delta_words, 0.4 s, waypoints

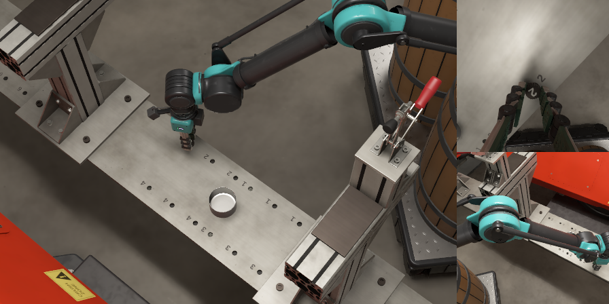R -170 1784 969, 0 100 0, 22 0 97, 23. Camera 1825, -3 89 46, 100 4 0

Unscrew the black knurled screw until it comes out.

R near 1 cw 27 open 13
